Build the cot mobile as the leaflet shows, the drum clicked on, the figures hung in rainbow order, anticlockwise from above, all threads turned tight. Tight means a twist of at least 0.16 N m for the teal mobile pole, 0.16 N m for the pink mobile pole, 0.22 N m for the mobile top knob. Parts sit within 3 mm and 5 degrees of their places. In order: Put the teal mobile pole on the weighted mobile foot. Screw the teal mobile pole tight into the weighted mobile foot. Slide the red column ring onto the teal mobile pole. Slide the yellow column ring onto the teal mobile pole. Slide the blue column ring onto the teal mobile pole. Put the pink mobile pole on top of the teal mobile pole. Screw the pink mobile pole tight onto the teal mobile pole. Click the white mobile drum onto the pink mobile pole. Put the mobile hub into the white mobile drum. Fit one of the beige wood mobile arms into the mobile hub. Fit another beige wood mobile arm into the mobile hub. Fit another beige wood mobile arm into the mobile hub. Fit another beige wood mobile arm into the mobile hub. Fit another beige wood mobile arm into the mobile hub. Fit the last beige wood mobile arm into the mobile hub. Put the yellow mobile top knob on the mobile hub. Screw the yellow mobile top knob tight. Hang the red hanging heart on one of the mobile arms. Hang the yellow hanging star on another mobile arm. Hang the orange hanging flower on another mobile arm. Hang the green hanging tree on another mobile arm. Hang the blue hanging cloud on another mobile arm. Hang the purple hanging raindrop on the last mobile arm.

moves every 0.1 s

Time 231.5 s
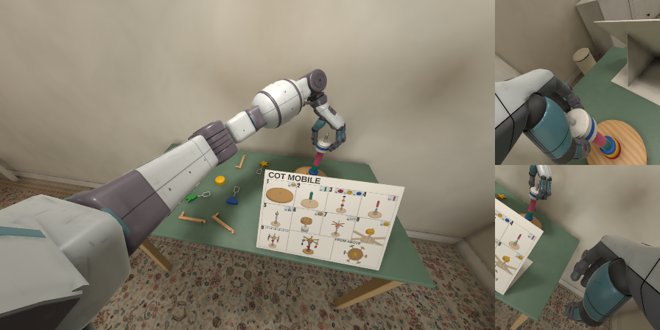C542 R650573281500600500512500599038t521529653i534587654m509587654e651547146 L585605400500600500413500550049t521476653i535407655m509407654e477573354 E530542

Li500499500m500499500
Lt500500499
Lt500502500i500497500m500497500
L500500500t500508500i500494500m500493500
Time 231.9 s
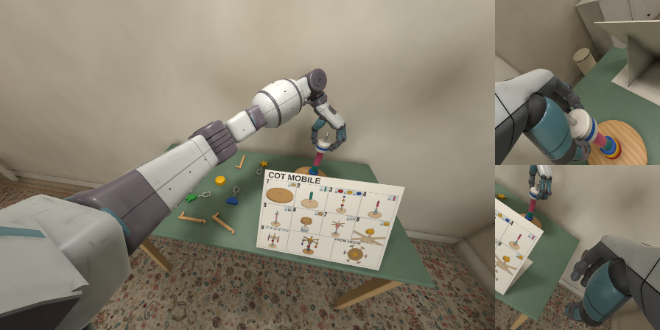C542 R650573281500600500512500599038t521529653i534587654m509587654e651547146 L585605400500600500413500550054t521478653i535404655m509404654e477573354 E530542

L500495499t500509501i499492500m500492500
L500488499t500506500i499496500m500496500
L500473500t500501500i499500500
L499461500t501501500i499500500m500499500
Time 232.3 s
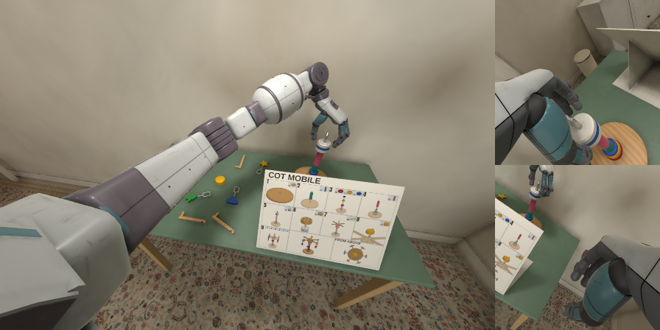C542 R650573281500600500512500599038t521529653i534587654m509587654e651547146 L585597400500600500413500550066t521485653i534399655m509399654e477570355 E530542

L494456497t501504500i500496500m500496500
L485460493t500508500i500492500m500492500e485486507
L470473489t500510500i500490500m500490500e467497508
L456487487t500511500i500490500m500489500
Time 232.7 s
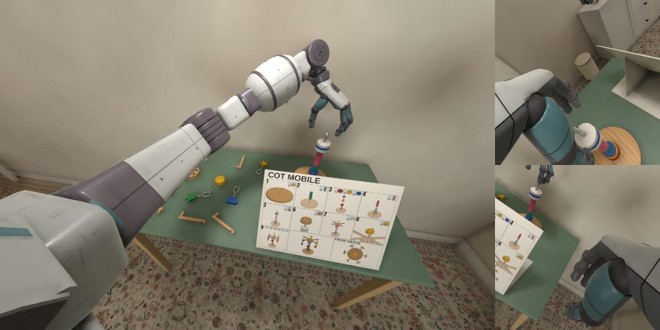C542 R650573281500600500512500599038t521529653i534587654m509587654e651547146 L577583397500600501413500550084t521494653i533389655m509389655e471565358 E530542

L446500487500500500500t500510500i500491500m500491500
L443507490
L442512494
L443515497499499500500
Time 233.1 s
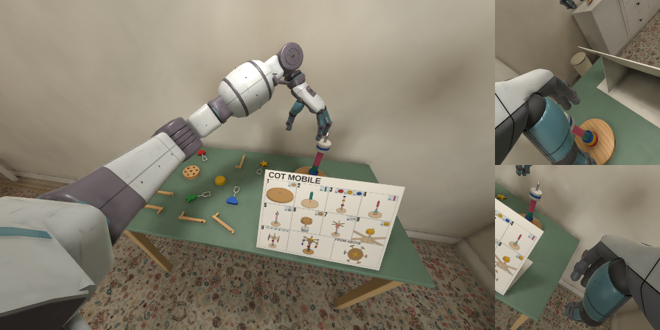C542 R650573281500600500512500599038t521529653i534587654m509587654e651547146 L558585393500600502413500550099t521502653i534382655m509383655e449573358 E530542

L444518501
L444520504e448510492
L444522506
L445523507500500501500
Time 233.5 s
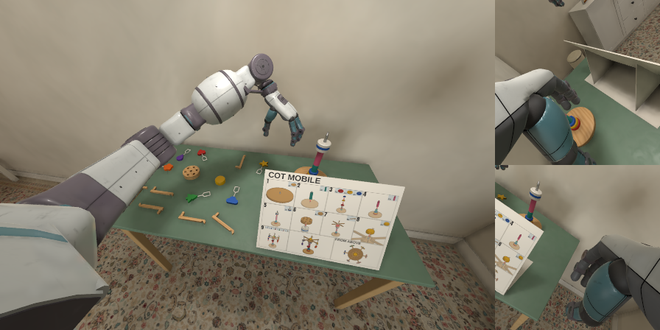C542 R650573281500600500512500599038t521529653i534587654m509587654e651547146 L532593395501600501413500549099t521502653i534382655m509382655e427578354 E530542

L447524509
L448524511
L448525512
L448526512
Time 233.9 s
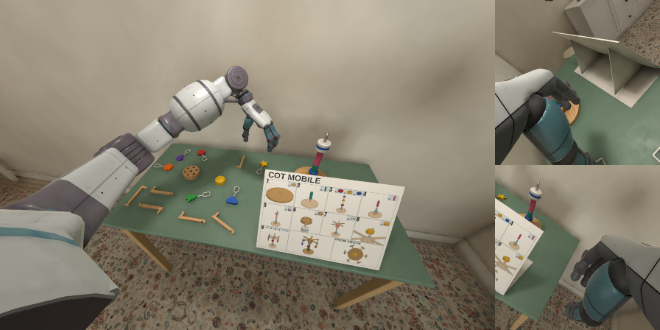C542 R650573281500600500512500599038t521529653i534587654m509587654e651547146 L511603399501600502413500549099t521502653i534382655m509382655e410581349 E530542

L448526513e464499485
L449526513e465497485
L449526513
L450528513
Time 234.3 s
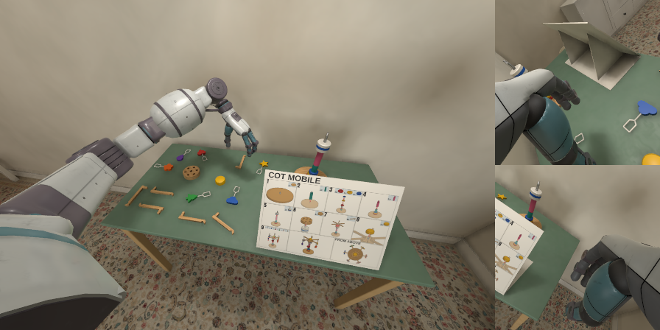C542 R650573281500600500512500599038t521529653i534587654m509587654e651547146 L490614404501600501413500549099t521502653i534382655m509382655e396581343 E530542

L450526514
L450527514
L449527514
L450527514
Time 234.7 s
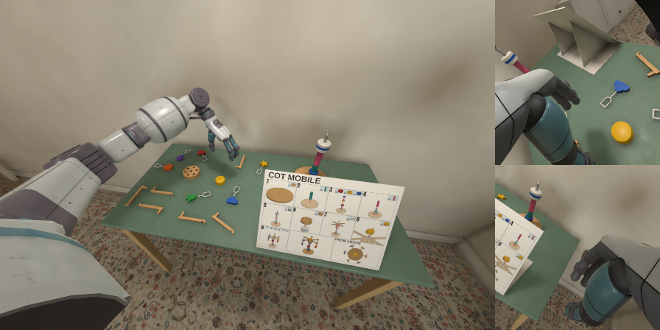C542 R650573281500600500512500599038t521529653i534587654m509587654e651547146 L470625410501600501413500549099t521502653i534382655m509382655e387581337 E530542

L450526513e483495491
L449526513e485495492
L448525512500500501500e487496493
L449525511e490498494
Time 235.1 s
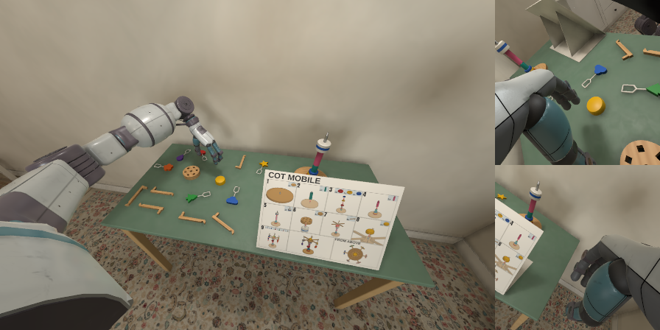C542 R650573281500600500512500599038t521529653i534587654m509587654e651547146 L449636415501600501413500549099t521502653i534382655m509382655e380580333 E530542

L450523510499501501500e492498494
L454521509
L465517506
L477510504
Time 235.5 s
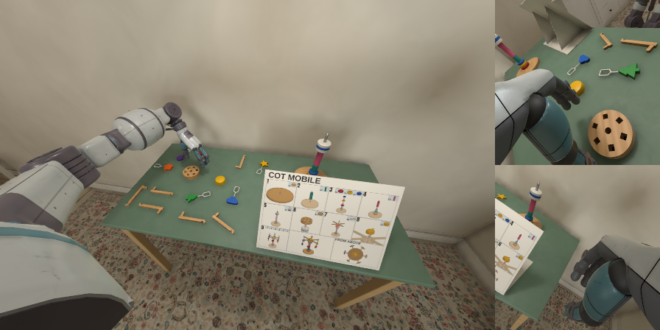C542 R650573281500600500512500599038t521529653i534587654m509587654e651547146 L432643418501600500413501550099t521502653i534382655m509382655e378579331 E530542

L489504501
hold
L500500500
hold
hold
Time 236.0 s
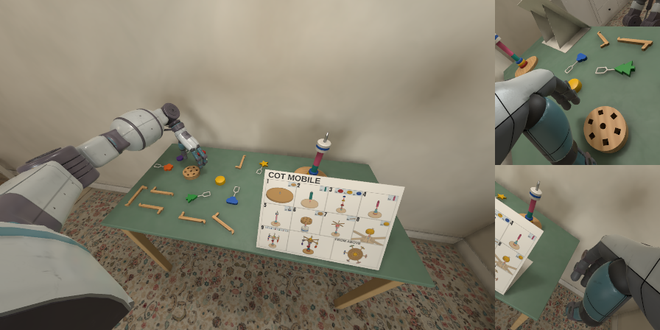C542 R650573281500600500512500599038t521529653i534587654m509587654e651547146 L430644418500600500413500550099t521502653i534382655m509382655e377579331 E530542

L496505494
L492510488
L488518484
L489523485
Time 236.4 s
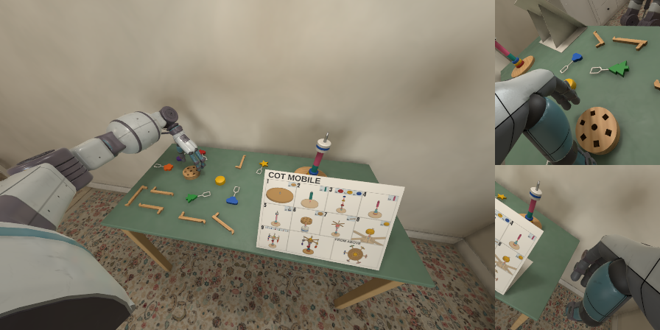C542 R650573281500600500512500599038t521529653i534587654m509587654e651547146 L428648414500600500413500550099t521502653i534382655m509382655e374579328 E530542

L492525490
L497521496
L500515499
L500509500
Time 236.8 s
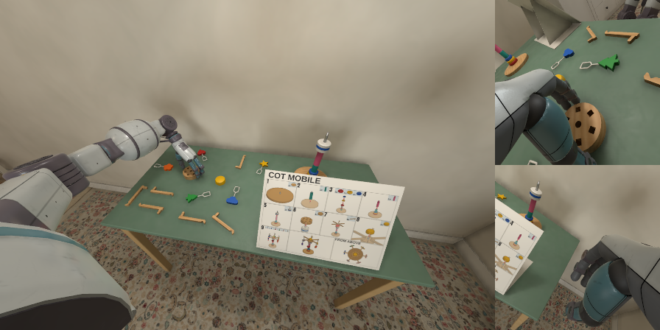C542 R650573281500600500512500599038t521529653i534587654m509587654e651547146 L426656412500600500413500550099t521502653i534382655m509382655e373582326 E530542

hold
hold
hold
hold
L500501500t500498500i500501500m500502500
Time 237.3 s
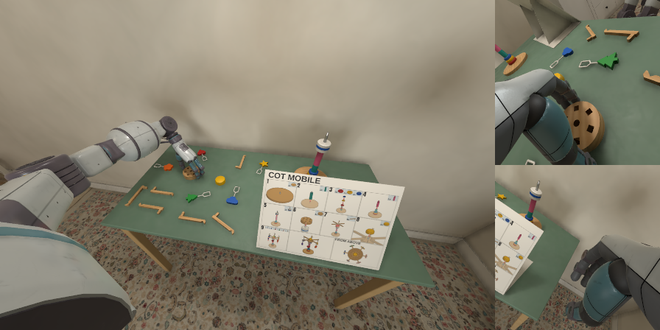C542 R650573281500600500512500599038t521529653i534587654m509587654e651547146 L426657412500600500413500550099t521502653i534382655m509382655e373582326 E530542

Lt500494500i500504500m500505500
L500501500t500491500i500508500m500508500
Lt500489500i500510500m500510500
Lt500495500i500509500m500505500
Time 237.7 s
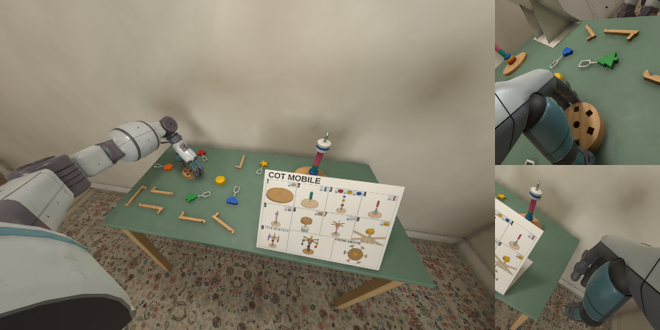C542 R650573281500600500512500599038t521529653i534587654m509587654e651547146 L426657412500600500413500550082t521494653i534390655m509391655e373582326 E530542

Lt500501500i500499500m500501500
Lt501493500i500501500m500502499
Lt501484500i499505500m500506499
Lt501479499i499509500m500509499
Li499509500
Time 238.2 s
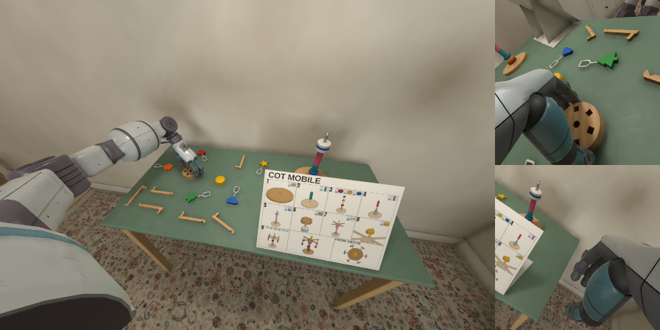C542 R650573281500600500512500599038t521529653i534587654m509587654e651547146 L426658412500600500413500550080t522492653i534390655m509391654e373582326 E530542

L500496500t501480499i499511500m500511499
L501489500
L504477500e495488501
L510468500500499500500
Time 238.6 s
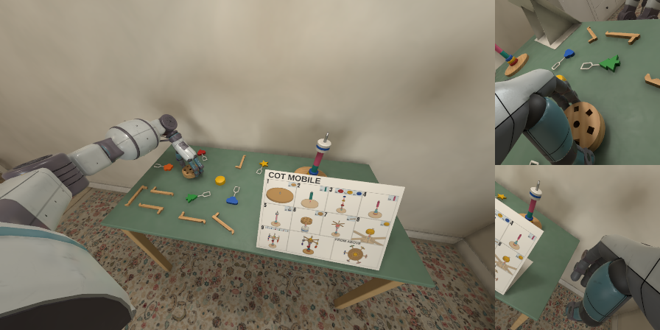C542 R650573281500600500512500599038t521529653i534587654m509587654e651547146 L426653412500600500413500550080t522492653i534391655m509392654e372580326 E530542

L525465500
L539468501500498500500
L550473502499497500500
L555475502499496499500
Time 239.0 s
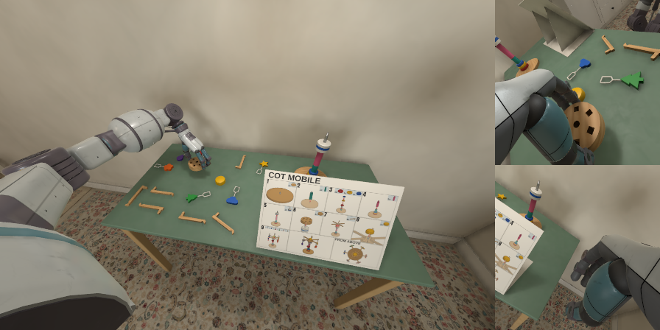C542 R650573281500600500512500599038t521529653i534587654m509587654e651548146 L440640412499600500412499547080t522492653i534391655m509392654e374579329 E530542

L557477501500496499500
L556477501e521503515
L555477502500497500500
L556477502500496499500
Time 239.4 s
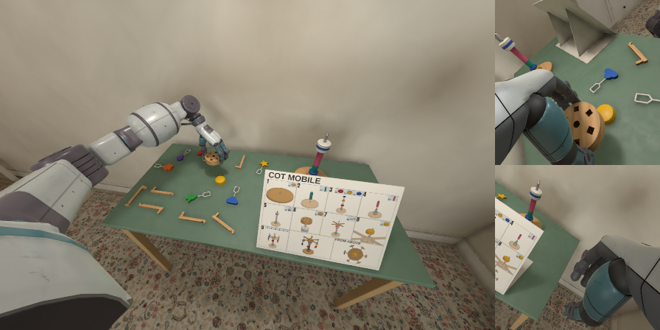C542 R650573281500600499512501599038t521529653i534587654m509587654e651548146 L463631413499600500410500543080t522492653i534391655m509392654e383581335 E530542

L556477502500496499500
L556477502500496499500
L556477502500497500500
L556477501500497500500e533499517
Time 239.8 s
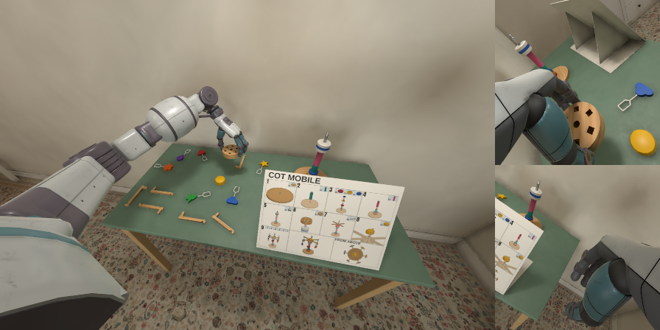C542 R650573281500600499512501599038t521529653i534587654m509587654e651548146 L485622414499600499408500538080t522492653i534391655m509392654e396583342 E530542

L556477501501497499500
L555476501501496499500
L555477501500496499500
L556477502500497500500t500480499
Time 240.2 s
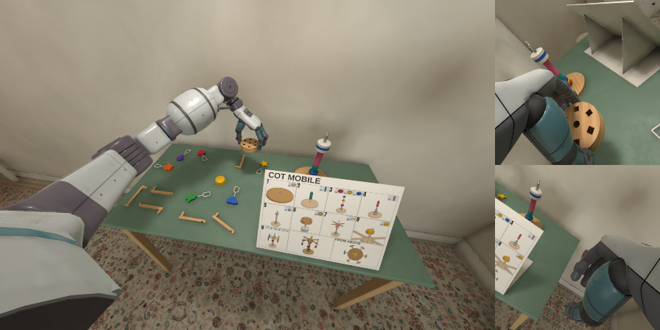C542 R650573281500600499512501599038t521529653i534587654m509587654e651548146 L508613414500600500406500534080t522492653i534391655m509392654e411582348 E530542

L556477502500497500500
L556477501501497500500
L556477501501496499500e541489512
L556476501501496499500e542487511
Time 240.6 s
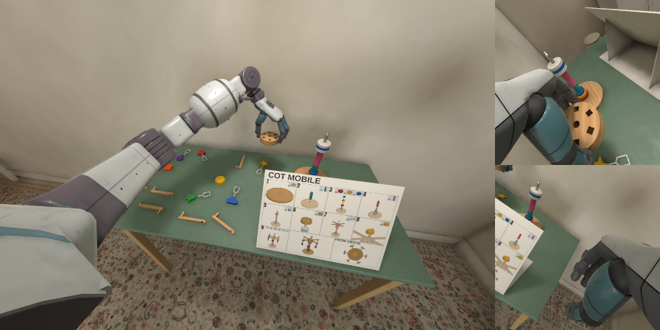C542 R650573281500600499512501599038t521529653i534587654m509587654e651548146 L531604415499600499404500529080t521492653i534391655m509392654e429579354 E530542

L555476502501496499500e544486510
L556477501500497499500e547486508
L556477502500497500500e549483506
L556477501501497500500e549481505
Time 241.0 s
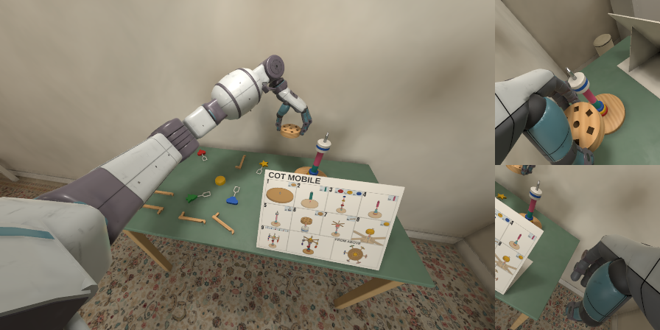C542 R650573281500600499512501599038t521529653i534587654m509587654e651548146 L553594416500600499403500525080t521492653i534391655m509392654e449572358 E530542

L556477501501496500500e548479502
L555477501501496499500
L554477502501497499500
L551479502501497499500
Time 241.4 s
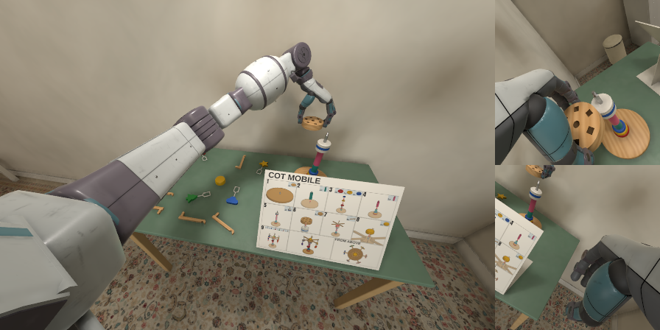C542 R650573281500600499512501599038t521529653i534587654m509587654e651548146 L576585416500600499402500520080t521492653i534391655m509392654e469563358 E530542

L540483501
L526489501501498500500
L511495501
L503498501
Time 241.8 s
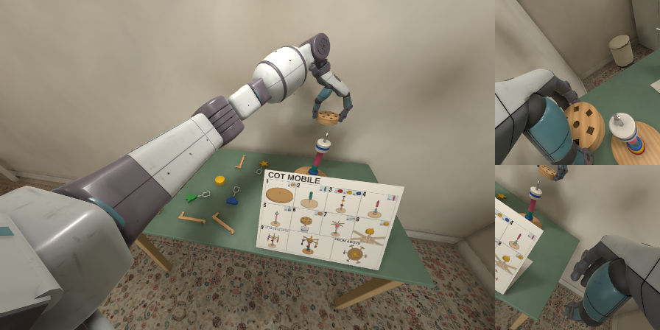C542 R650573281500600500512500599038t521529653i534587654m509587654e651548146 L588580417499600500401500517080t521492653i534391655m509392654e482556356 E530542

hold
hold
hold
L498501490
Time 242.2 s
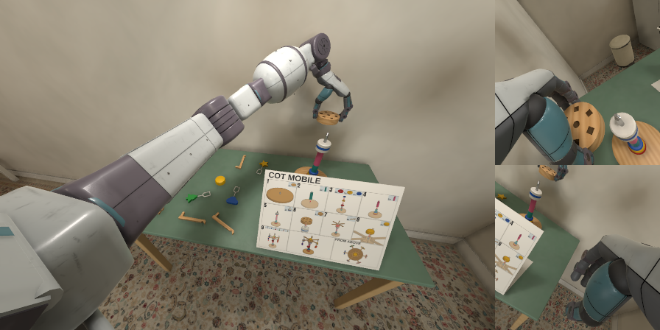C542 R650573281500600500512500599038t521529653i534587654m509587654e651547146 L588580417500600500401500517080t521492653i534391655m509392654e482557356 E530542

L496502480
L494504469e474520503
L493504464e471519503
L494508469500500500500e477518501
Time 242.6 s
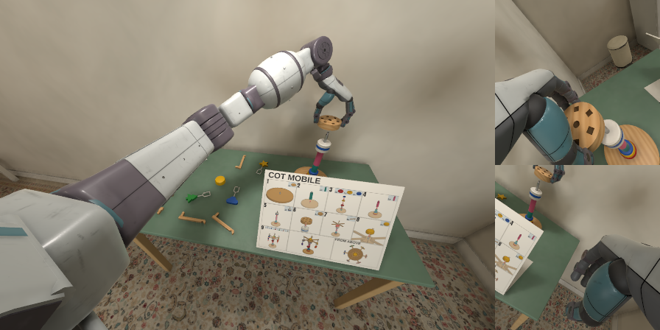C542 R650573281500600500512500599038t521529653i534587654m509587654e651547146 L586582406500600501401500517080t521492653i534391655m509392654e473563357 E530542

L497510480
L500509492
L500509498
L500507501
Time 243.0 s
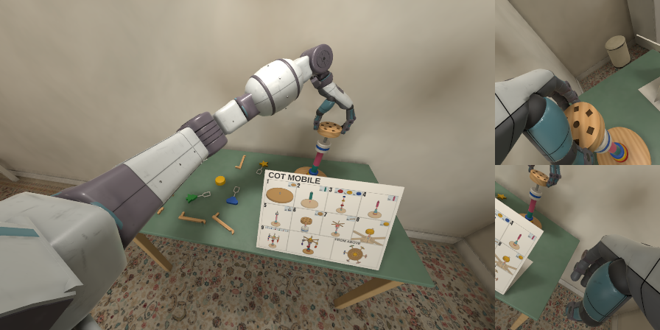C542 R650573281500600500512500599038t521529653i534587654m509587654e651547146 L585585401500600501401500517080t521492653i534391655m509392654e469568357 E530542

L500507500
L500507500
L500508500
L500507500
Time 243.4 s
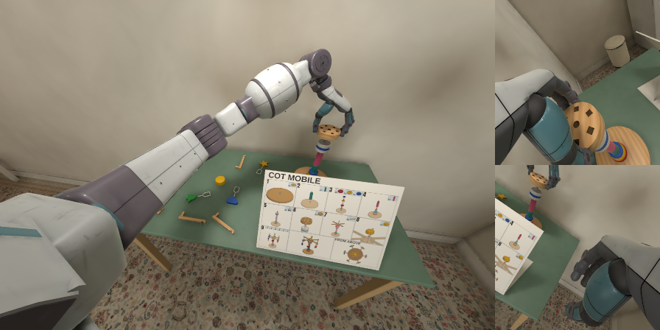C542 R650573281500600500512500599038t521529653i534587654m509587654e651547146 L586589401500600501402500517080t521492653i534391655m509392654e469570357 E530542

L500505500
hold
hold
hold
hold
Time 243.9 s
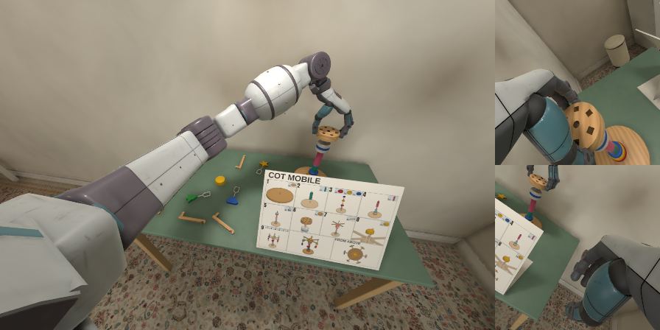C542 R650573281500600500512500599038t521529653i534587654m509587654e651547146 L586590401500600501401500517080t521492653i534391655m509392654e468571357 E530542

L500510500t501476499i499513500m500512499
L500519500t502468497i499517500m500516498
L500521500t502467496
L500513501t501474498i499513500m500513499
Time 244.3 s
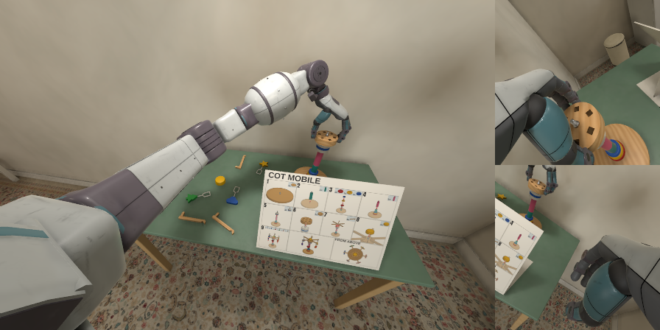C542 R650573281500600500512500599038t521529653i534587654m509587654e651547146 L586596401500600500401500517079t521491653i534391655m509392654e468574356 E530542

L500507500t500491500i499504500m500504500
L500503500t500501500i500499500m500499500
L500500500
Lt500501500i500499500m500499500
L500499500i500499500m500499500
L500498500t500502500i499497500m500497500
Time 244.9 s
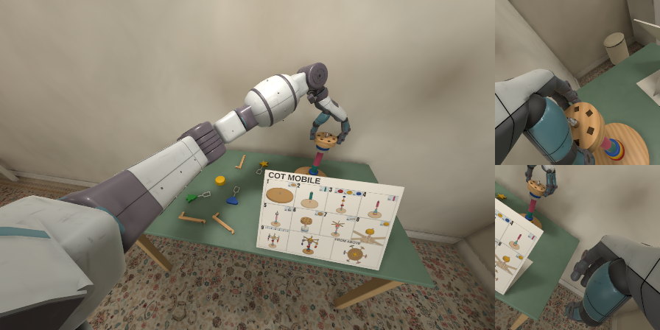C542 R650573281500600500512500599038t521529653i534587654m509587654e651547146 L586597401500600501401500517084t521494653i534389655m509390655e468575356 E530542

L500494500t500506500i499493500m500493500
L500488500i500495500m500495500
L500478500t500503500i500498500
L500471500i500502500
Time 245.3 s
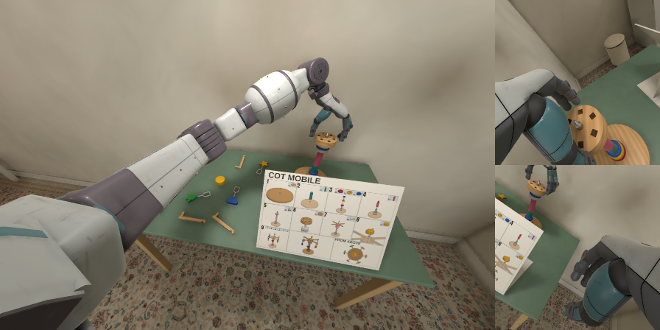C542 R650573281500600500512500599038t521529653i534587654m509587654e651547146 L585593401500600501402500517095t521499653i534383655m509385655e468572356 E530542

L500472500
L500479499i500501500e502486504
L500490499
hold
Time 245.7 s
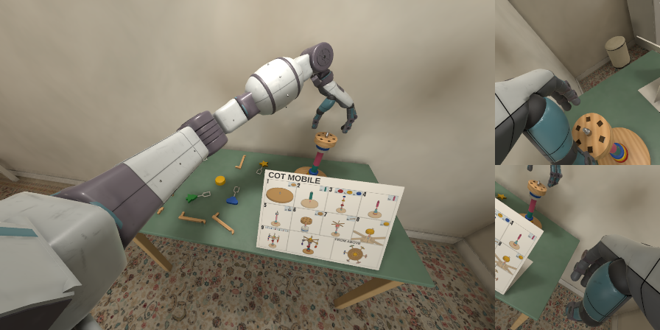C542 R650573281500600500512500599038t521529653i534587654m509587654e651547146 L585584401500600501401500517094t521499653i534385655m509385655e469567357 E530542

hold
hold
Li500499500m500501500
Lt501503500i497495500m498517497
Lt501509500i493490500m497540481
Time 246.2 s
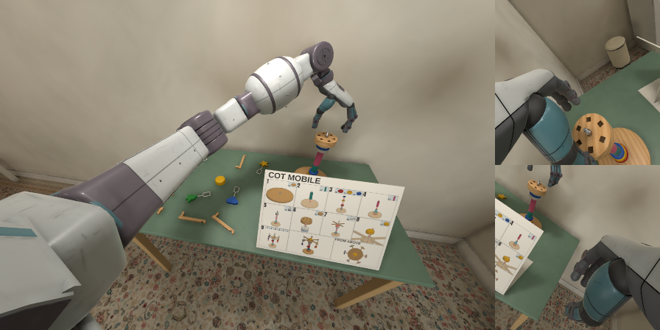C542 R650573281500600500512500599038t521529653i534587654m509587654e651547146 L585584401500600501401500517093t521500653i533383655m509389654e469567357 E530542

Lt500512499i490490499m499555454
Lt500511499i492492498m501539448
Li495496498m502519465
hold
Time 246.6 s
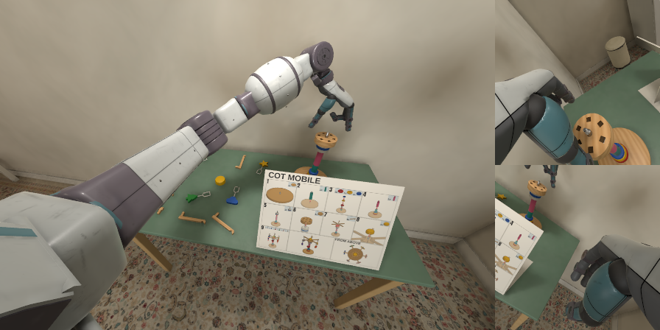C542 R650573281500600500512500599038t521529653i534587654m509587654e651547146 L585584401500600501401500517085t521514652i523372653m508444601e469567357 E530542

Lm500502492
hold
hold
hold
